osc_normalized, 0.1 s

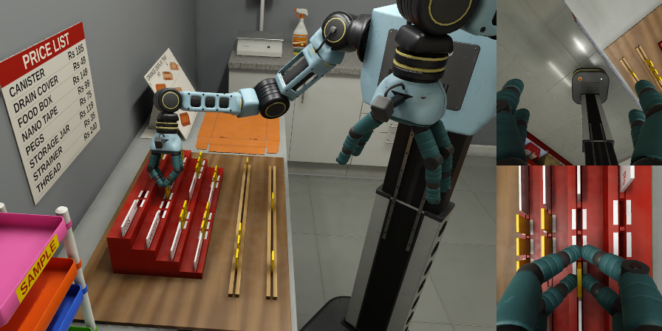R 491 -480 159, 30 26 -92, 64 -77 0, 0, tips 19 -4 131, 19 9 131, -19 9 131, -19 -8 131. L 539 133 492, 0 0 -100, 0 -100 0, 112, tips 19 66 131, 19 -66 131, -19 -66 131, -19 66 131. Base. Camera 1027 304 774, -64 -57 -51, -68 73 4

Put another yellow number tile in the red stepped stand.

[0.000, 0.001, -0.027, 0.000, 0.000, 0.000, 1.00, 0.000, 0.000, 0.000, 0.000, 0.000, 0.000, 0.000, 0.000, 0.000, 0.000, 0.000, 0.000, 0.000, 0.000, 0.000, 0.000, 0.000, 0.000, -1.00, 0.000, 0.000, 0.000, 0.000, 0.000, 0.000, 0.000, 0.000, 0.000, 0.000, 0.000, 0.000, 0.000, 0.000, 0.000]
